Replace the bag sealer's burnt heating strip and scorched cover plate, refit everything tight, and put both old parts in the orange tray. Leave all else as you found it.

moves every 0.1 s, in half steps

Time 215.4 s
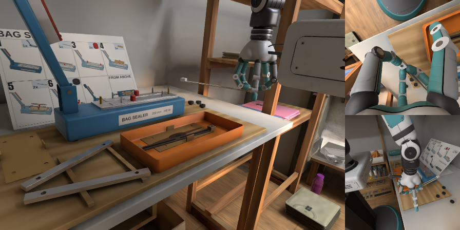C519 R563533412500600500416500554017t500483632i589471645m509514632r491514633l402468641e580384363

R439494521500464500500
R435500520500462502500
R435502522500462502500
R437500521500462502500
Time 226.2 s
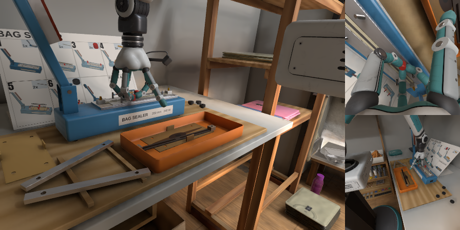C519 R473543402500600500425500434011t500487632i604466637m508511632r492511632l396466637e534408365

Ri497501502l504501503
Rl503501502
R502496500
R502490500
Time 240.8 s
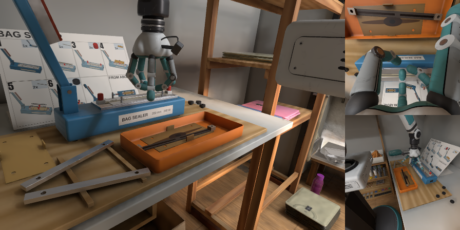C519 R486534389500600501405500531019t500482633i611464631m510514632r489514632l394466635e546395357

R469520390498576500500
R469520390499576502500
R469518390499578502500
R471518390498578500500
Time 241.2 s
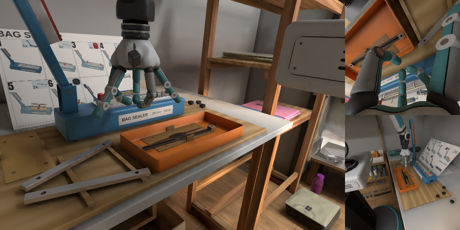C519 R479538365500600501436500577019t500482633i612463630m510514632r489514632l394466635e541395348

R469520390498576500500
R463520398499574502500
R453518410499572502500
R439516437498568500500
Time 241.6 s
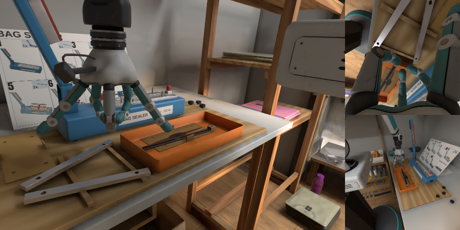C519 R470543344500600500485500599019t500482633i612463630m510514632r489514632l394466635e534399338

R423514461498564500500
R404514486500560502500
R391514502500556502500
R387514509498554500500
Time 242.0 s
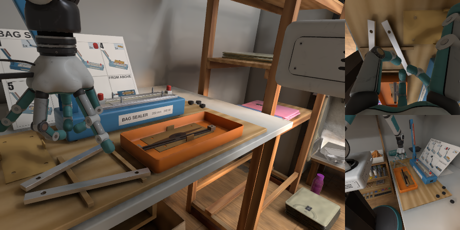C519 R449546341501600500528500596019t500482633i612463630m510514632r489514632l394466635e523410336

R385512511499554502500
R387512511500554502500
R391512510500552502500
R405514509500546502500
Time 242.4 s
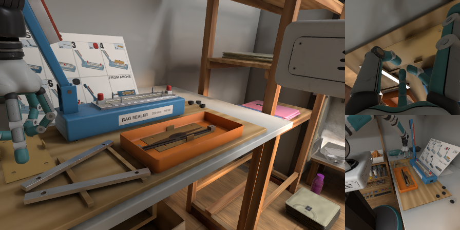C519 R425550343501600500563500578019t500482633i612463630m510514632r489514632l394466635e511429337

R421512507500538502500
R450508504500526502500
R474506502500514502500
R490502502
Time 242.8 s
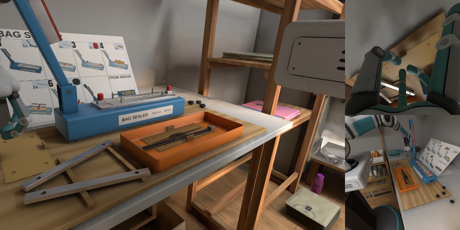C519 R415552344501600500575500566019t500482633i612463630m510514632r489514632l394466635e506443338

hold
R504498499500500502500
hold
hold
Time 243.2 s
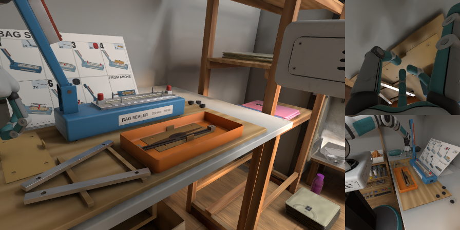C519 R414552344500600500575500566019t500482633i612463630m510514632r489514632l394466635e506444338

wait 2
R502506500
R502518500
R504534499
R504540499
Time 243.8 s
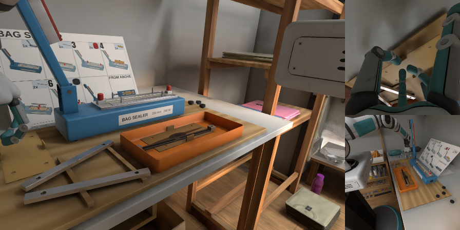C519 R414556344500600500575500566019t500482633i612463630m510514632r489514632l394466635e505447338

R504534501
R502520501
R502508500
hold
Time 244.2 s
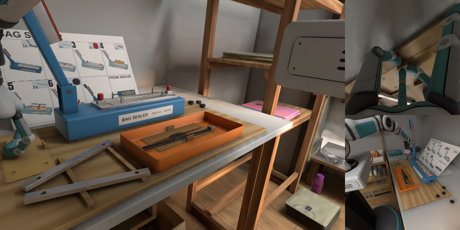C519 R414562344500600500575500566019t500482633i612463630m510514632r489514632l394466635e505451338

R504498499
Rt500502500i501500499m499499500r501499500l493497494
Rt500505500m497496500r503496500
Rt500505500
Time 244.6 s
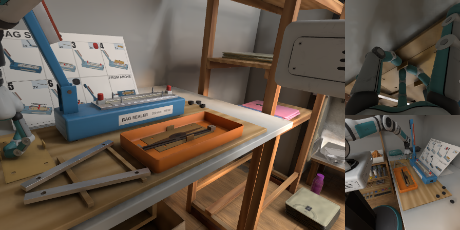C519 R415562344500600500575500566017t500484633i611464631m510513632r490513633l391464633e505451338

Rt500505500m497496500r503496500l496499496
Rt500505500m497496500r503496500
Rt500505500m497496500r503496500
Rt500505500m497496500r503496500
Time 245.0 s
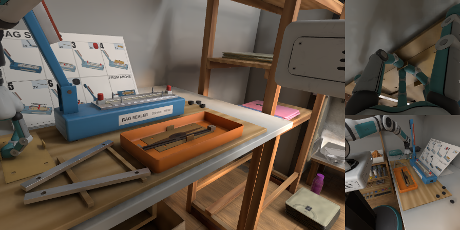C519 R415562344500600500575500566005t500491633i611464631m507509633r493509633l390464632e505451338

Rm496496500r504496500
Rt500502498m498498498r502498498
Rt500507493i499500500m495494493r505494493l499500499
Rt500512488i496501503m493491489r508491489l502501502
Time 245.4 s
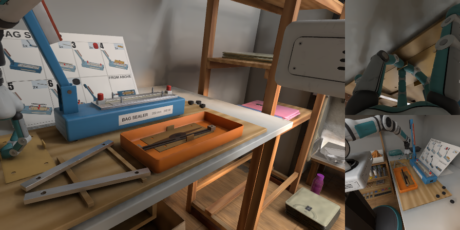C519 R415562344500600500575500566003t500492633i610464631m506508633r493508634l391465633e505451338

Rt500513488i494502505m492490489r509490488l505502504
Ri495502504r508490489l506502504
Ri497501502l505502504
Rt500512490i498501502l506502504
